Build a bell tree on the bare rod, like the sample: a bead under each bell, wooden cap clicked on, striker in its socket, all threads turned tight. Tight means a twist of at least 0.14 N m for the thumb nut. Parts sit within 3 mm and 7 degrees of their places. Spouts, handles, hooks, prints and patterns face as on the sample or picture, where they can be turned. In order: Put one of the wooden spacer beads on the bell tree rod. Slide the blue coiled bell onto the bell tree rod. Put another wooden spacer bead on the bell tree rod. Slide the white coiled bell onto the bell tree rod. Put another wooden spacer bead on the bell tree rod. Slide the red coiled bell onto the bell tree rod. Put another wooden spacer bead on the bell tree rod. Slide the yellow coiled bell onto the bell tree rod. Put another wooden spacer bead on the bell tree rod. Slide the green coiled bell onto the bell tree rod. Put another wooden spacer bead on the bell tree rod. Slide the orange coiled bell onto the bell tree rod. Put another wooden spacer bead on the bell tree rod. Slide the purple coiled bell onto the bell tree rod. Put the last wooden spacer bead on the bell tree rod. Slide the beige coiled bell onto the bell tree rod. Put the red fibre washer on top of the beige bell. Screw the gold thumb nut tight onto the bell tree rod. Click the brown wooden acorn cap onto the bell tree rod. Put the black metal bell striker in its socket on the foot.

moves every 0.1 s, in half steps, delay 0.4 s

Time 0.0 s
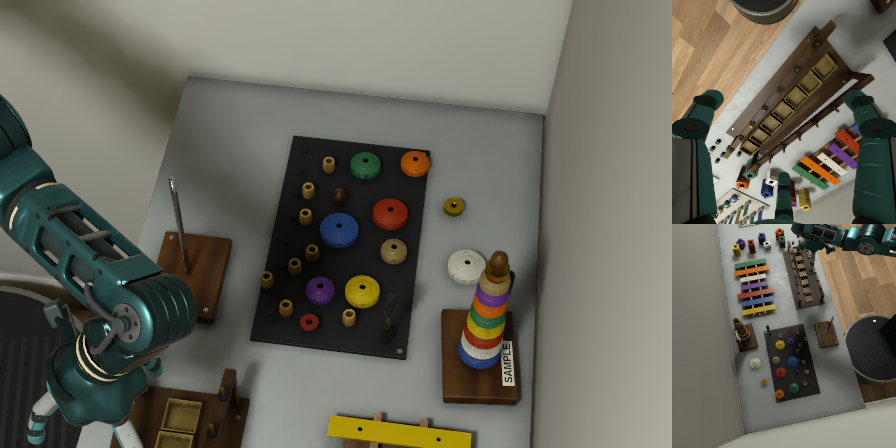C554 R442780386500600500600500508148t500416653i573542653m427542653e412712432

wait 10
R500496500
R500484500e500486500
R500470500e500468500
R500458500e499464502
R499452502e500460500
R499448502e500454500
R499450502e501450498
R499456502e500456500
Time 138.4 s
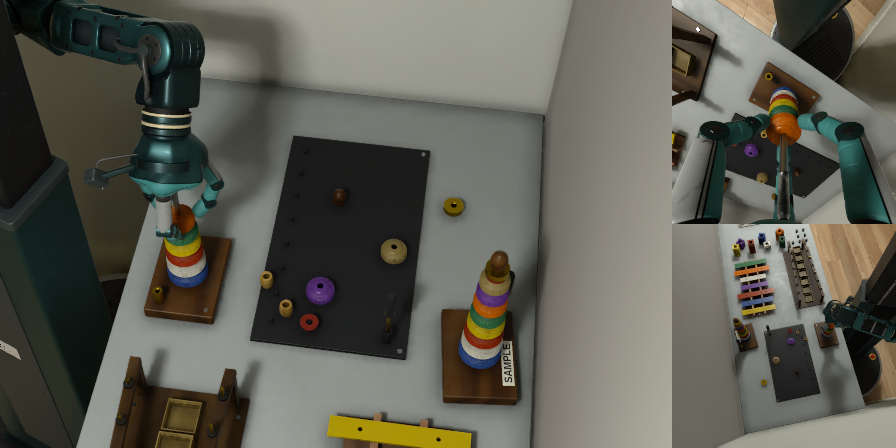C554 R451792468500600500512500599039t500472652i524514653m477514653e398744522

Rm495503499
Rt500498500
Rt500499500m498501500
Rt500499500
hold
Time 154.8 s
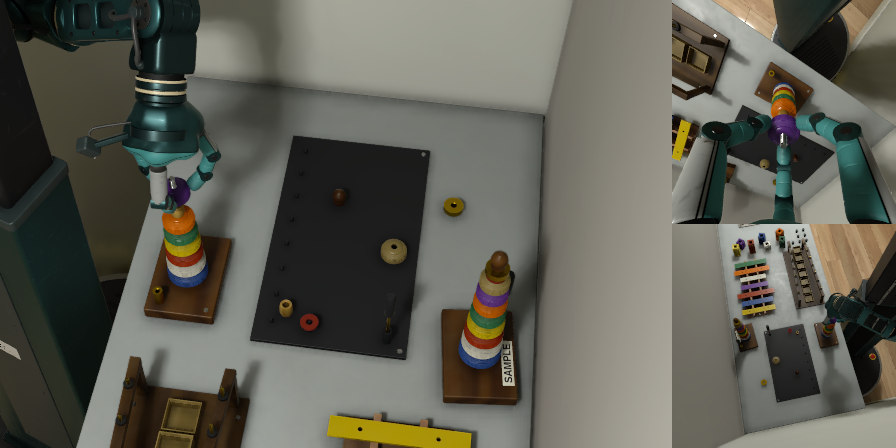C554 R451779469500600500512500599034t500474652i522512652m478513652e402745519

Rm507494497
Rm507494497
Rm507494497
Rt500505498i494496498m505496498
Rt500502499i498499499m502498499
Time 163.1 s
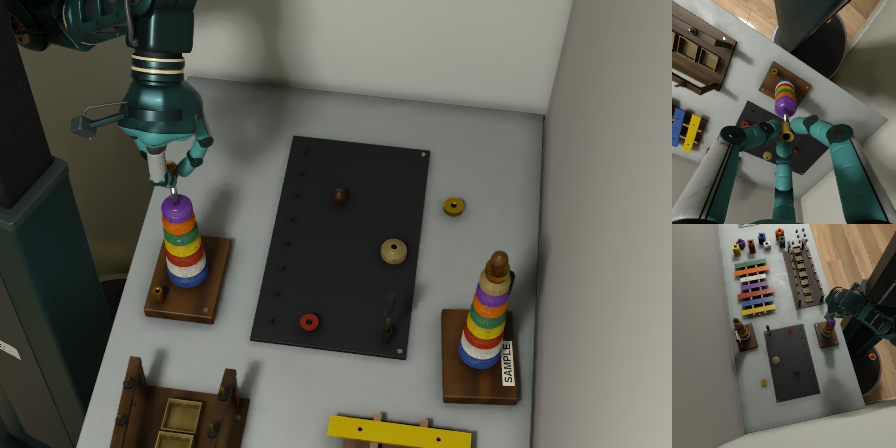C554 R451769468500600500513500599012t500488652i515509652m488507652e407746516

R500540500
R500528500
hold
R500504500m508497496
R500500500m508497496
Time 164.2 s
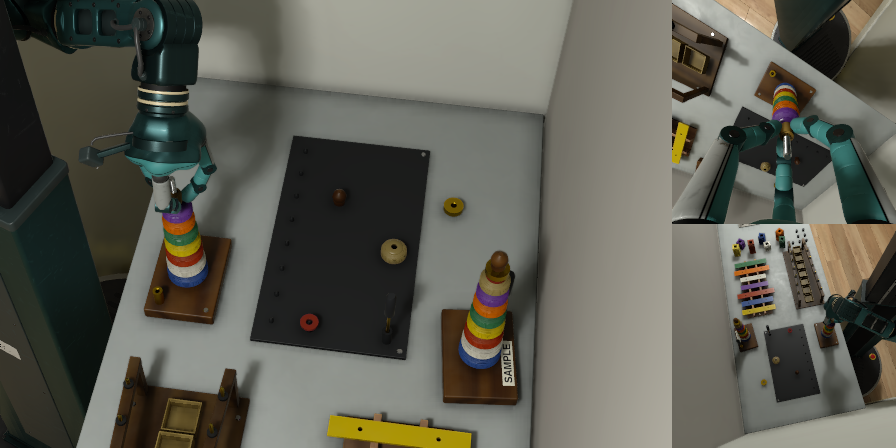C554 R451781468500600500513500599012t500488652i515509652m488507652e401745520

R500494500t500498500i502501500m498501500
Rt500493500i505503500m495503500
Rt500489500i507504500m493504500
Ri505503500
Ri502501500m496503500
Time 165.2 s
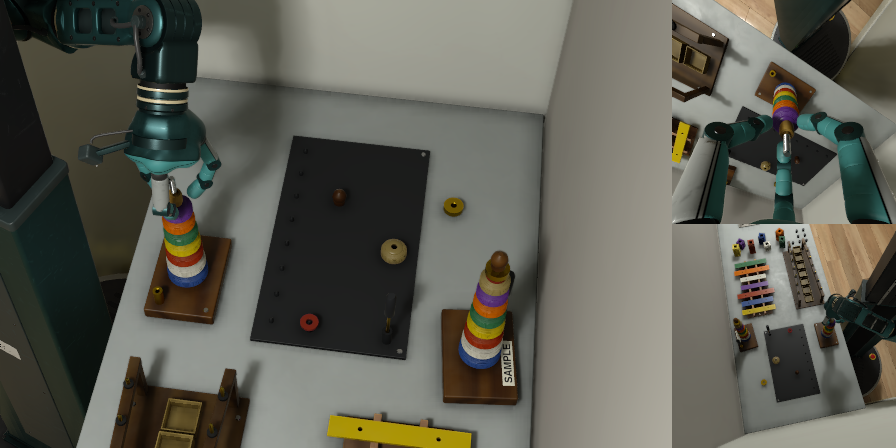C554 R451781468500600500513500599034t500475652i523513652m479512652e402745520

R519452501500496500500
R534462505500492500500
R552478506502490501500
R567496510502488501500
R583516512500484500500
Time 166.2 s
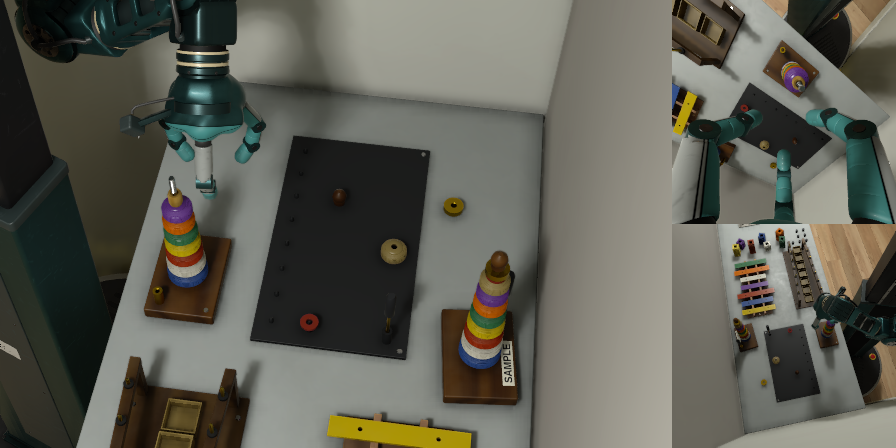C554 R467768470500600500502500600060t500462653i533519652m467519652e416746511

R576574511500476497500
R574576510500476497500
R574578510500476497500
R573578512500476497500
R571580512501478498500
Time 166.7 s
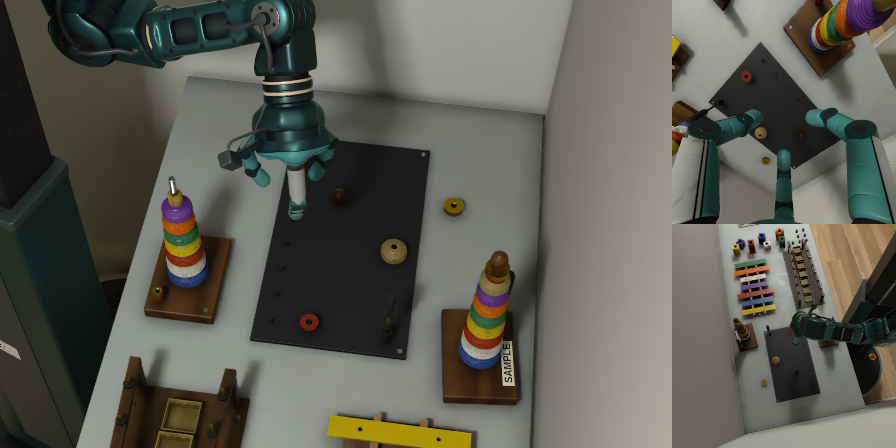C554 R490784473499600500481500598060t500462653i533519652m467519652e427745508

R569578514501482498500
R565570513500486497500
R558558513500488497500
R540538510500492497500
R524522508500494497500
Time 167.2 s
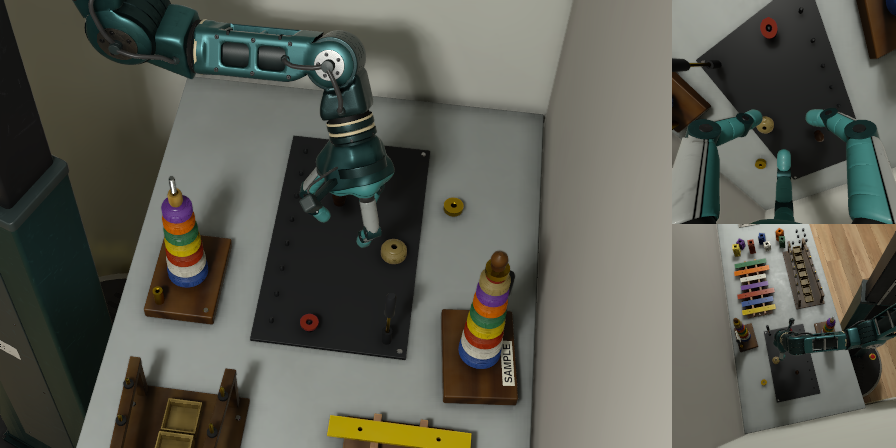C554 R510805476499600500460499592060t500462653i533519652m467519652e439742506

hold
R502502501
hold
hold
R500514500t500503500i498499500m502499500
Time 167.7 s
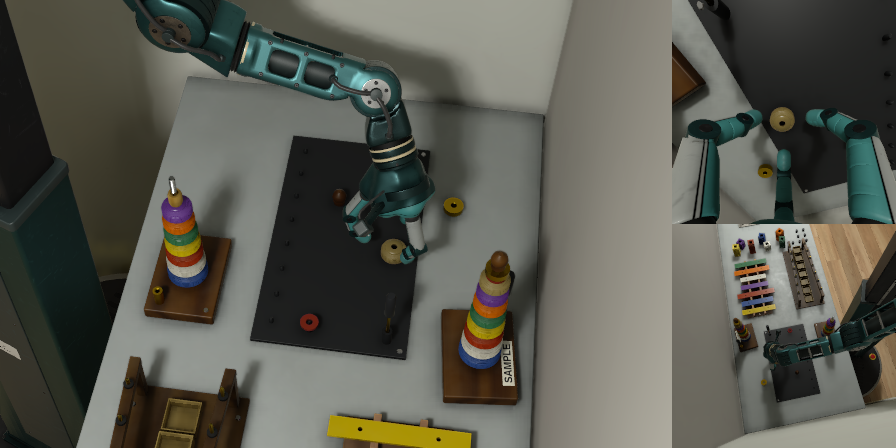C554 R523818479500600500452500587060t500462653i533519652m467519652e454735505

R500530500t500505500i496498500m504498500
R500534500t500505500
R501528498t500505500i496498500m504498500
R501518498t500505500i496498500m504498500
R500508500t500505500i496498500m504498500
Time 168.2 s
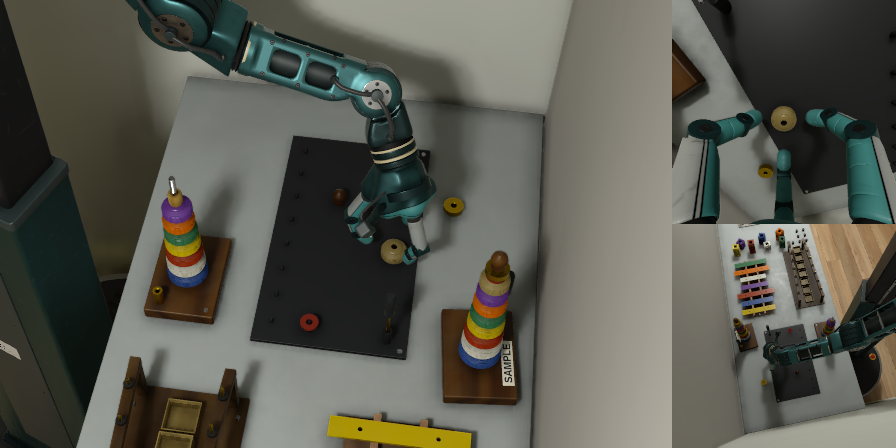C554 R523819479500600500451500587059t500463653i533519652m467519652e455734505

Rt500505500i496498500m504498500
R499500502t500505500i496498500m504498500
Rt500505500i496498500m504498500
Rt500505500i496498500m504498500
Rt500505500i496498500m504498500
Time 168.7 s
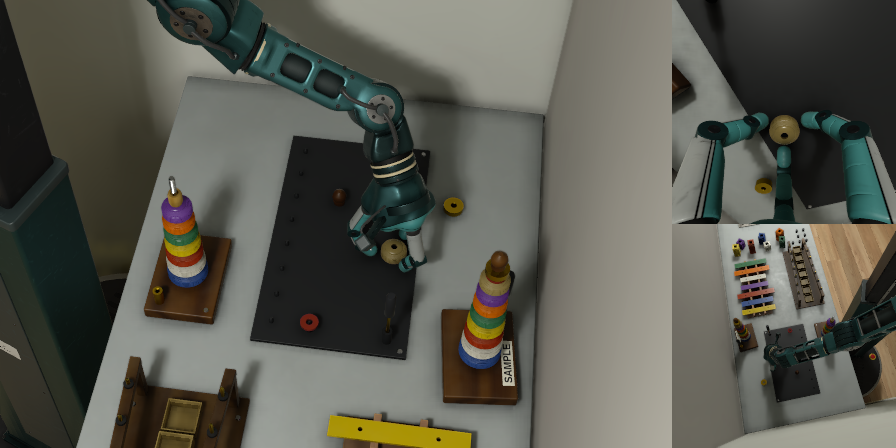C554 R524826479500600500451500587045t500471652i527516652m473516652e461731504

Rt500501499i498499499m502499499
Rt500504498i494497498m506497498
Rt500507496i490494495m510494495
R500498500
R500486500i491495496m509495496
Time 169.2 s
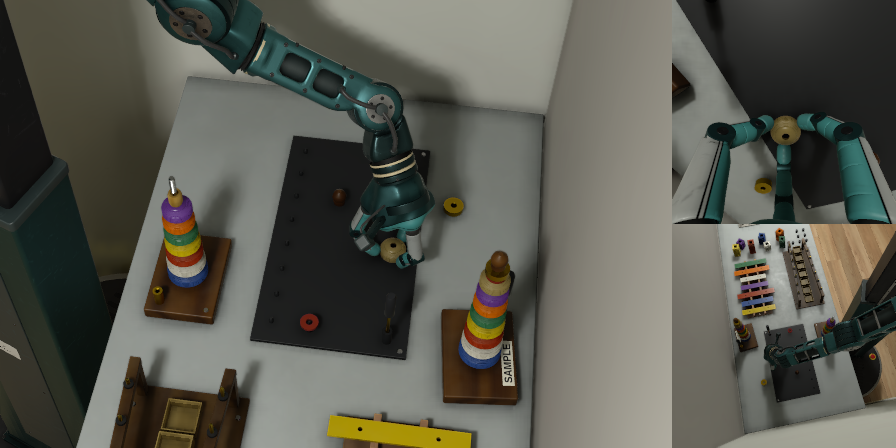C554 R523826479500600500451500587034t500477653i523513653m477513653e461731504

R498472499500502500500
R490450497500504500500
R478432496500508500500
R459422495500512500500
R444418491502516501500
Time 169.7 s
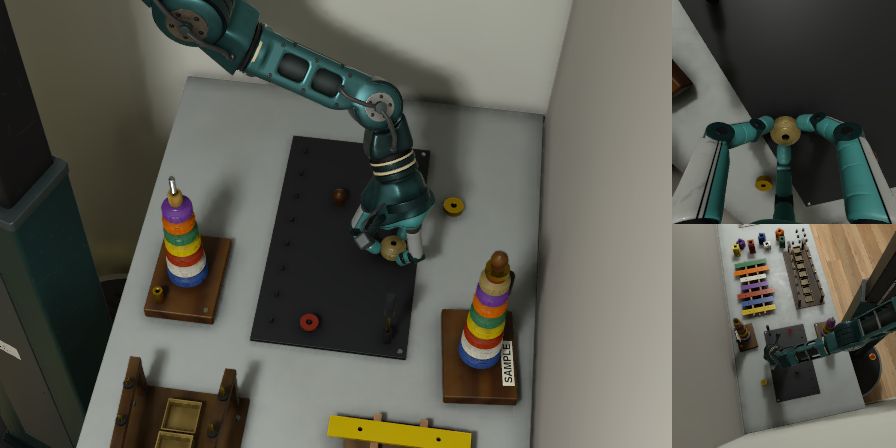C554 R523824479500600500451500587032t500478652i522513652m478513652e459732504

R434422489500520503500
R429426488499522502500
R425430487499522502500
R422432487502524501500
R421434486502526501500
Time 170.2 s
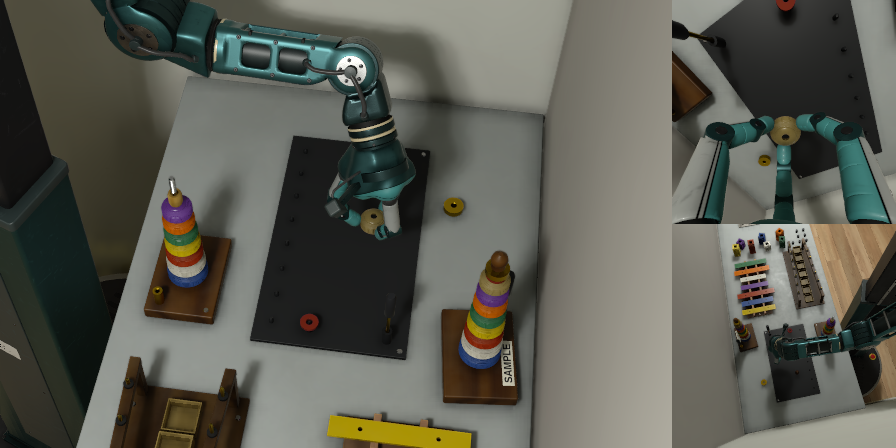C554 R514805478501600500461500592032t500478652i522513652m478513652e444740506

R421436486500526503500
R419438485500524503500
R417440484499524502500
R415444484499524502500
R413448486500524503500
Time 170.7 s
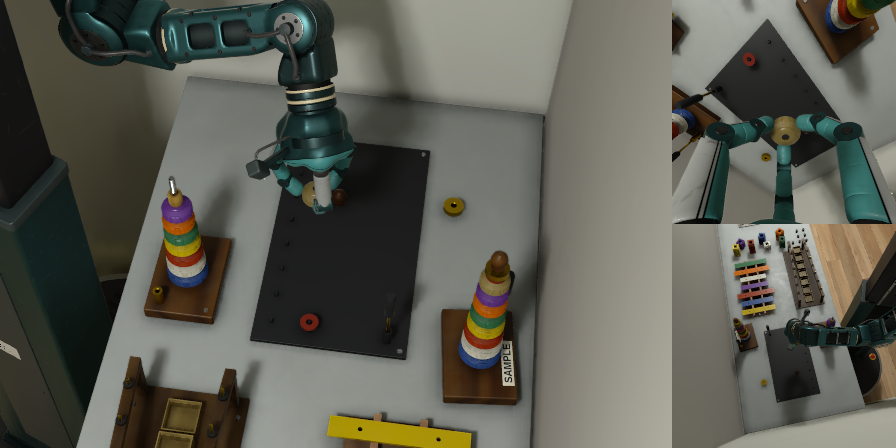C554 R494786475501600500481500598032t500478652i522513652m478513652e429744508

R409454485500522503500
R407460484499520502500
R413474486499514502500
R424486489500510503500
R444494491
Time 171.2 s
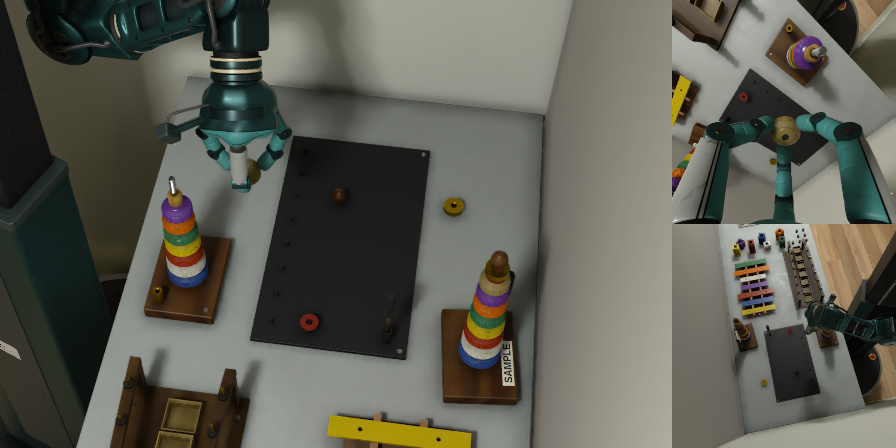C554 R471771472501600500502500600032t500478652i522513652m478513652e419746510

R466500495
R486502499
hold
hold
R501506496
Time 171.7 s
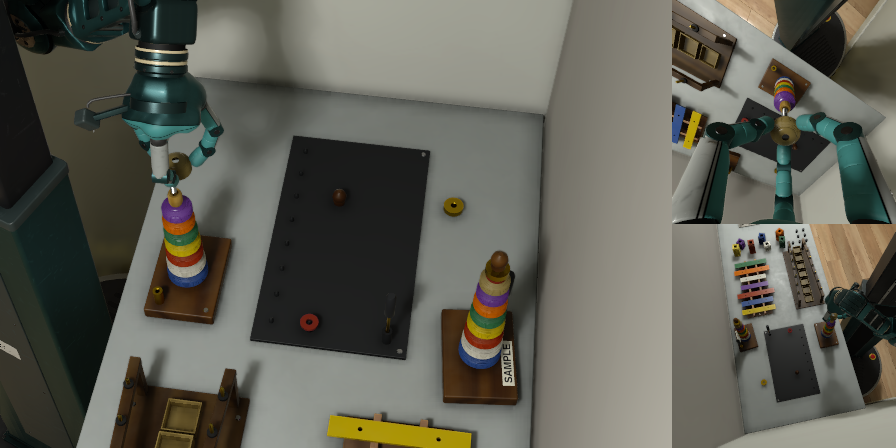C554 R452766469500600500512500599032t500478652i522513652m478513652e409746515

R500512493
R498520496
R498524499
R500524500
R500522500
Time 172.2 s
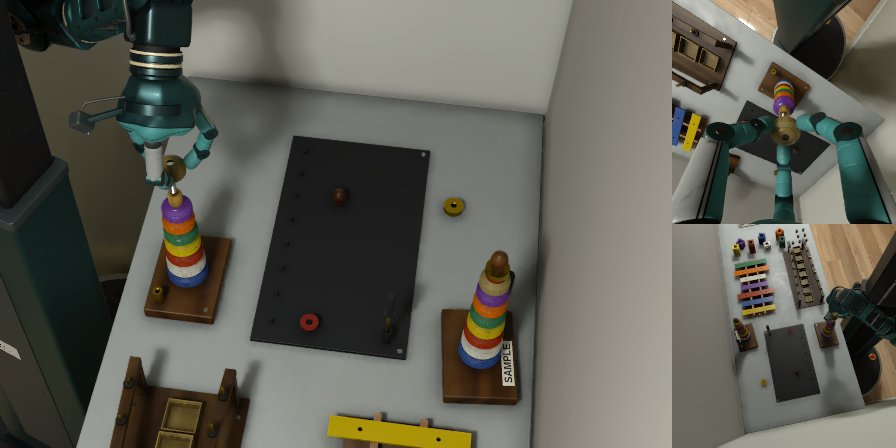C554 R451767468500600500512500599032t500478652i522513652m478513652e407746516

R500520500
R500520500
R500524500
R500528500
R500524500
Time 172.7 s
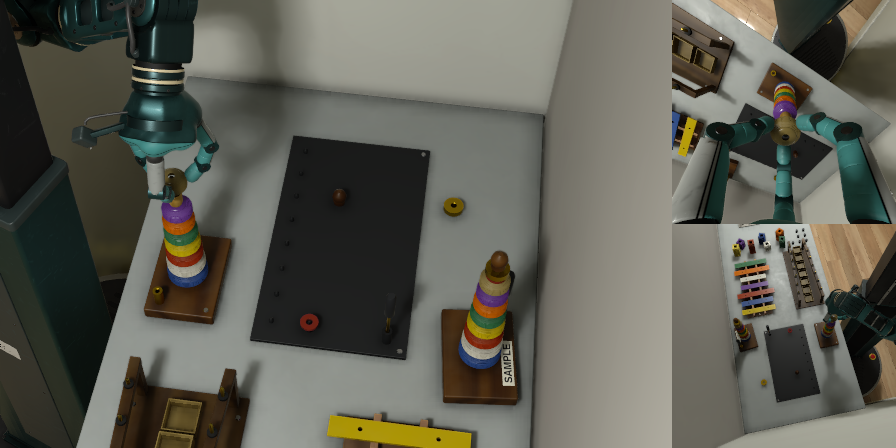C554 R451773468499600500512500599032t500478652i522513652m478513652e405745518

R500518500
R500510500
hold
hold
hold
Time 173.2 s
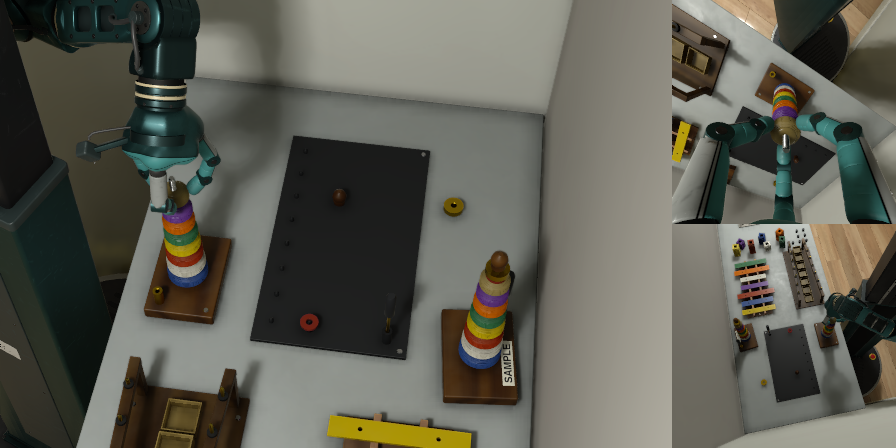C554 R451779468499600500512500599032t500478652i522513652m478513652e402745519

R500500500t500503499i495498498m505497498
R500502500t500501500i499500500m501500500
R500500500t500499500i501500500m499500500
R500494500t500498500i501501500m499501500
R500484500t500498500i502501500m498501500
R500478500t500497500i502501500m498501500
R500484500t500494500i504502500m496502500
Rt500494500
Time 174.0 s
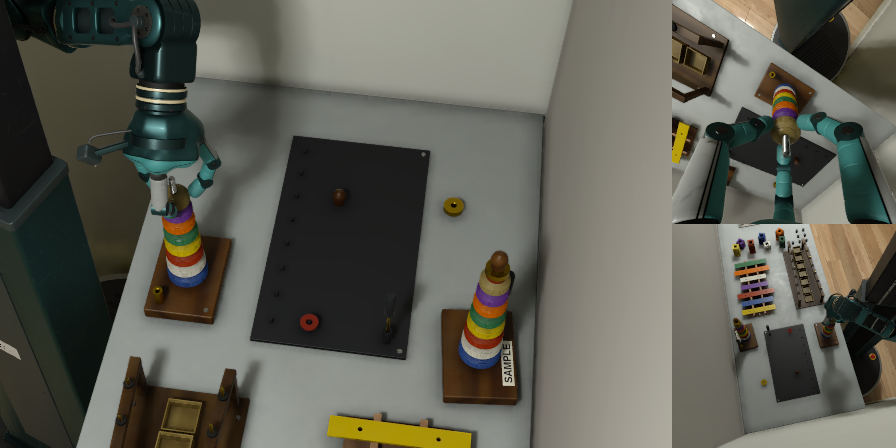C554 R451780468500600500512500599034t500477652i523513652m477513652e401745520

Rt500495500m498501500
hold
R500498500
R500488500
R500474500
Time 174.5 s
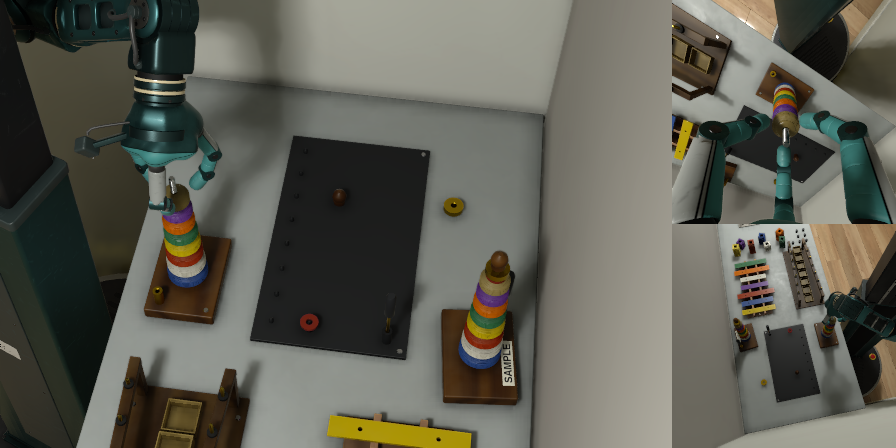C554 R451777468500600500512500599042t500472652i526515652m474515652e403745519

R505460496
R512454494
R526462489
R539478484
R558500476500500500500
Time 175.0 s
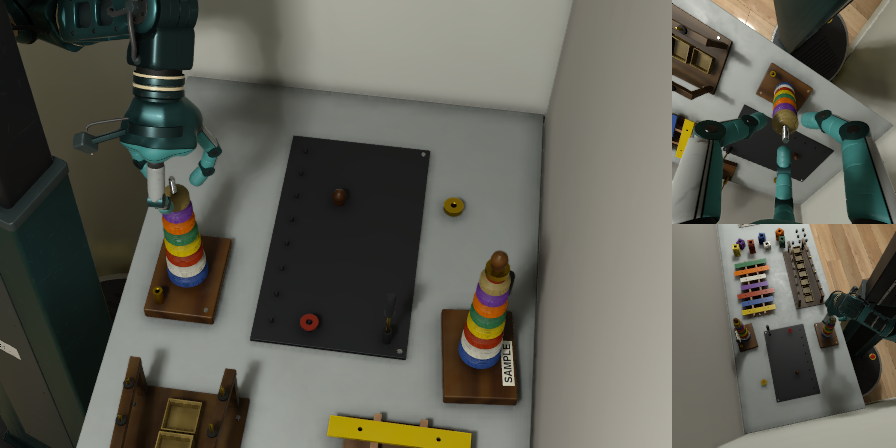C554 R451774468500600500512500599047t500468652i528516652m472516652e404745518

R570520469
R578542465
R579558464
R573572465
R564584467
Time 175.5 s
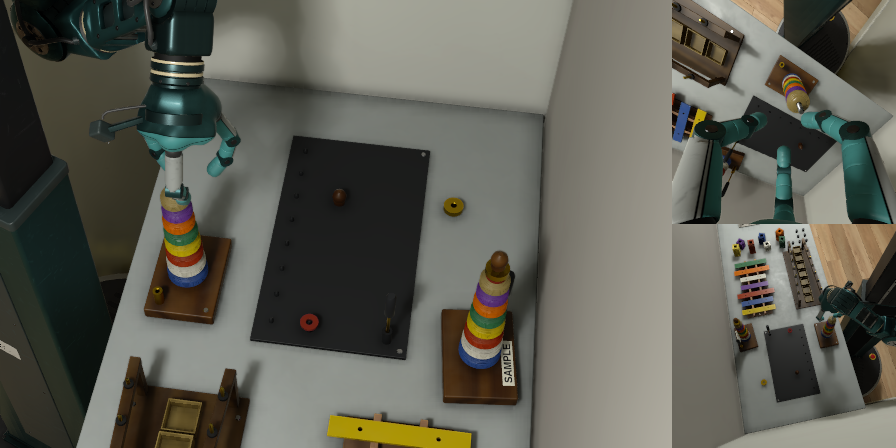C554 R459767464500600500512500599047t500468652i528516652m472516652e415746511

R553592472
R545598476
R540602480
R536602485
R536592489
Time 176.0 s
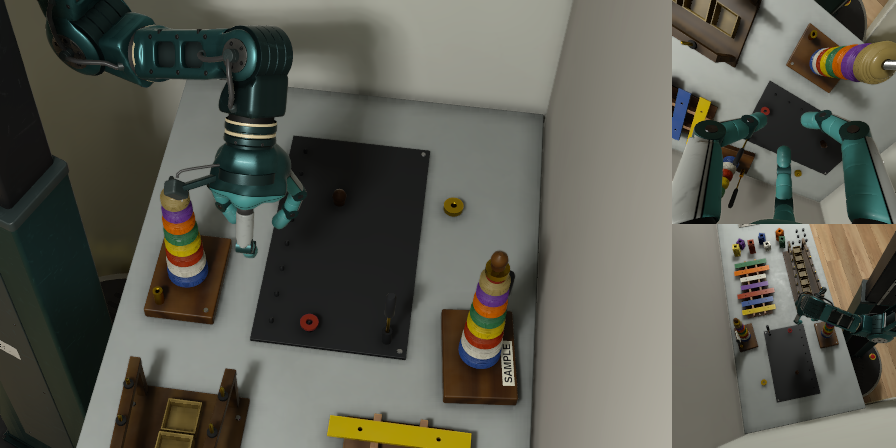C554 R479783455499600501512500599047t500468652i528516652m472516652e427744504

R534578491
R528554493
R516532495
R507514498
hold
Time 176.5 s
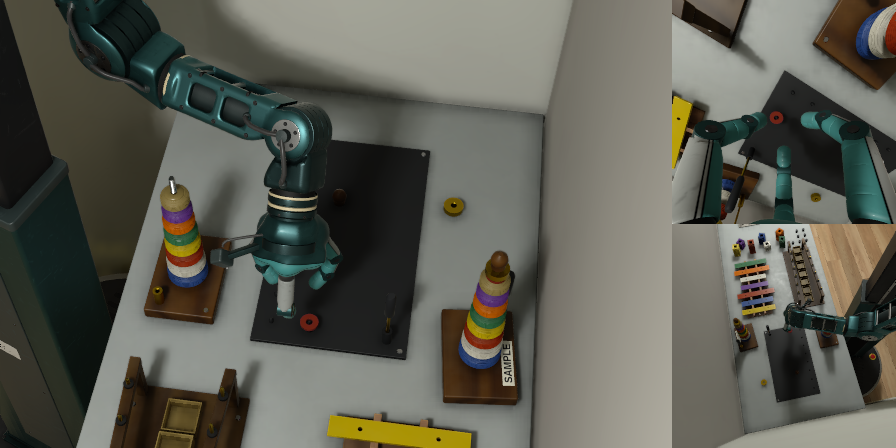C554 R489809449499600500512500599047t500468652i528516652m472516652e435742499

R499500502
hold
hold
hold
R499514502t500504500i496498500m504498500
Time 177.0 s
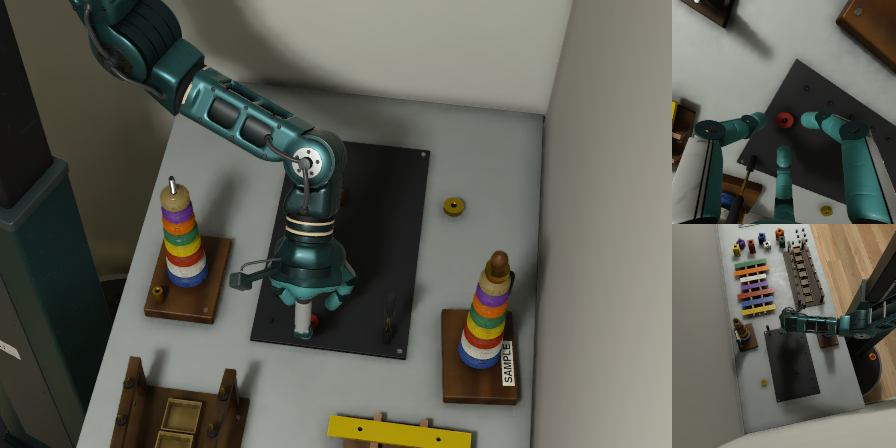C554 R494817448500600500512500599047t500468652i528516652m472516652e441740496

R499530502
R500534500t500504500i496498500m504498500
R500528500t500504500i496498500m504498500
R500518500t500504500i496498500m504498500
R500508500t500504500i496498500m504498500
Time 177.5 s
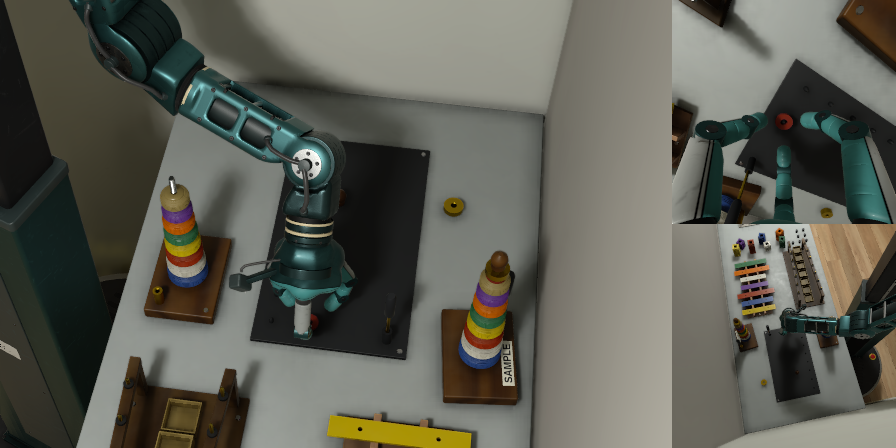C554 R493819448500600500512500599044t500470652i526515652m474515652e441740496

R500502500t500504500i496498500m504498500
Rt500504500i496498500m504498500
Rt500504500i496498500m504498500
Rt500504500i496498500m504498500
Rt500504500i496498500m504498500
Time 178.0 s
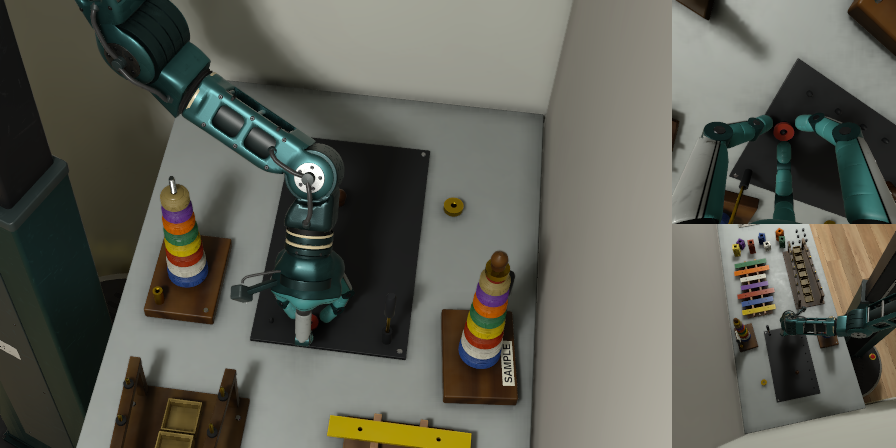C554 R494825448500600500512500599031t500476652i521512652m479512652e444738495

Rt500499500i496497500m501500500
Rt500502499i496498498m504498498
Rt500505497i492496495m508495495
Rt500508497i491495495m510494495
hold
hold
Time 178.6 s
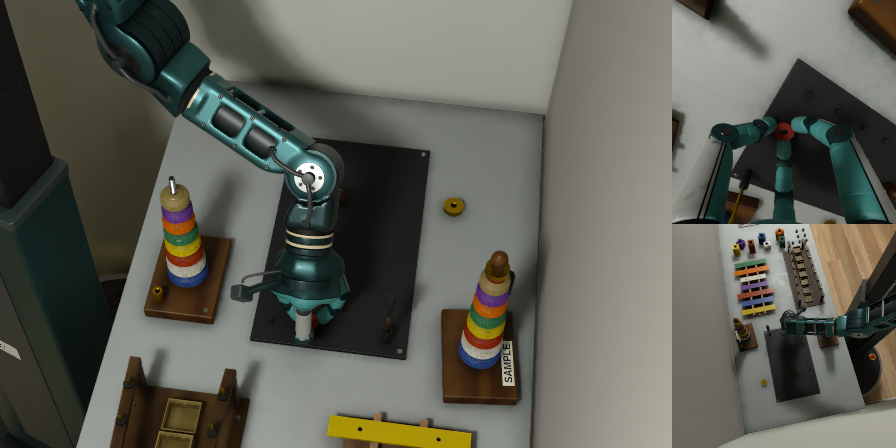C554 R494825448500600500512500599022t500480653i516509653m483510653e444738495

hold
R500486500
R499468502
R495442504
R487420508
R478408513
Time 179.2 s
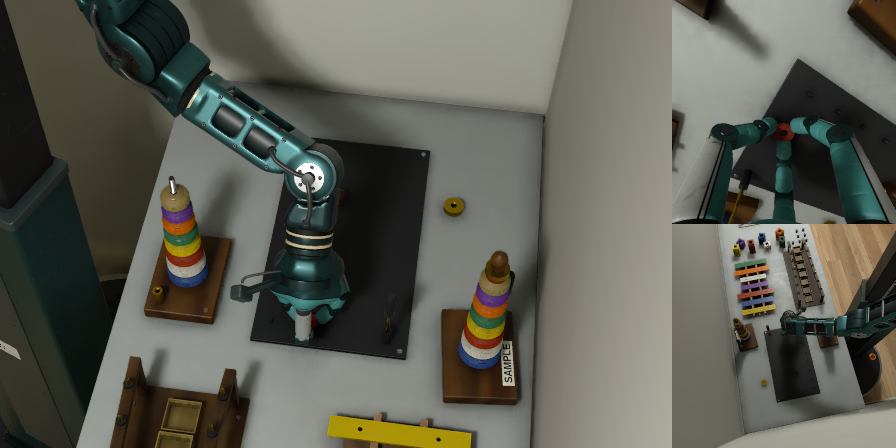C554 R494825448500600500512500599020t500482652i515509652m484509652e444738495

R469408519
R462410522
R458412524
R452414524
R447418525
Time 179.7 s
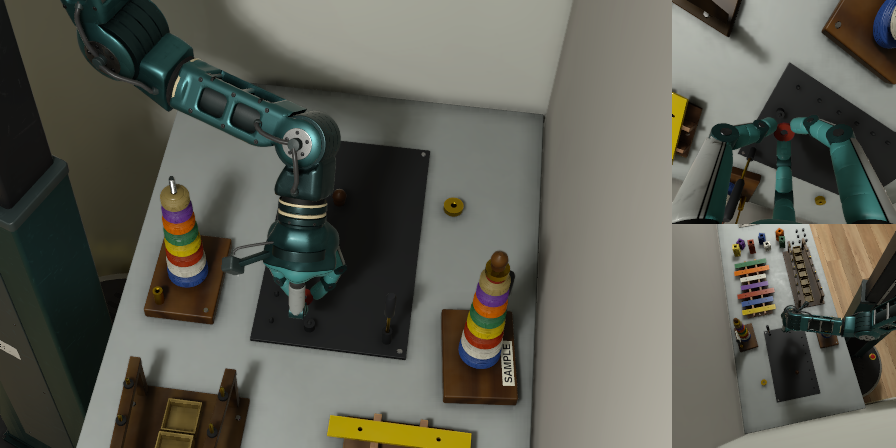C554 R491808450500600500512500599020t500482652i515509652m484509652e436742499

R441422526
R435426527
R430432531
R426442530
R426456530
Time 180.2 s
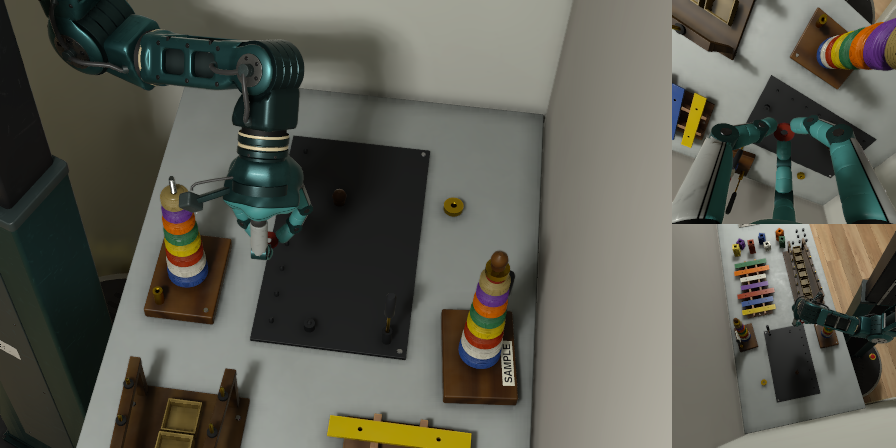C554 R481787456501600500512500599020t500482652i515509652m484509652e426745505

R430472528
R443490523
R458504516
R474510511
R486508505
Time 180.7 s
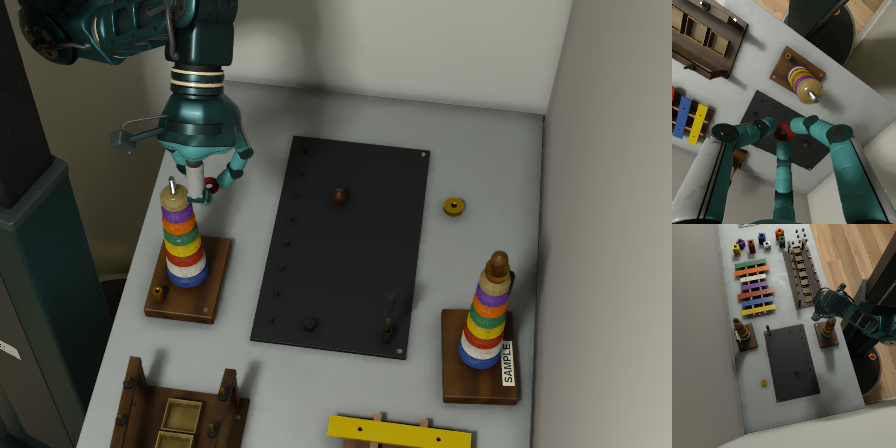C554 R461768464501600500512500599020t500482652i515509652m484509652e415746511

R496504502
hold
hold
hold
R498506499
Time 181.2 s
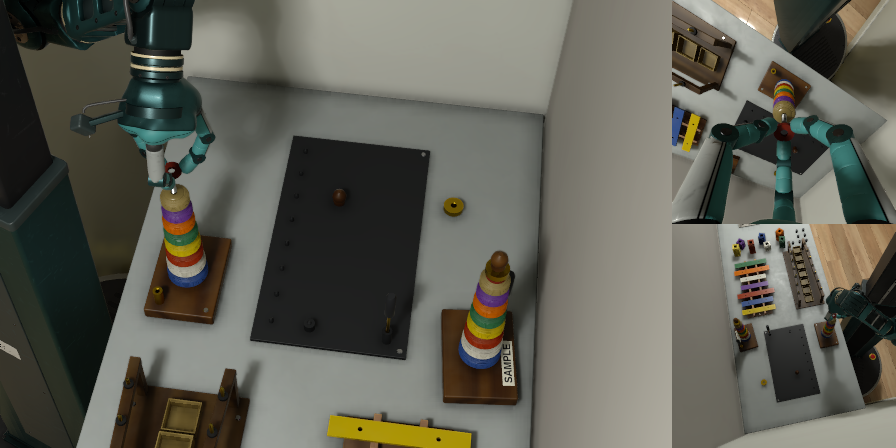C554 R451768468500600500512500599020t500482652i515509652m484509652e406746516

R498510499m509493495
R498514499m509493495
R501518498m509493495
R500524500m509493495
R500526500m509493496
R499526502m508493496
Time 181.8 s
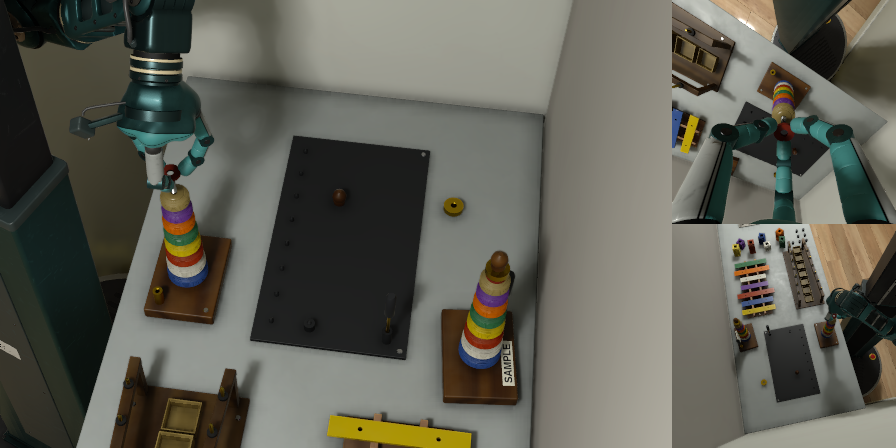C554 R451770468500600500512500599020t500482652i515509652m484509652e405746517

R500524500m508493496
R500516500m509493495
Rm509493495
Rm509493495
Rm509493495
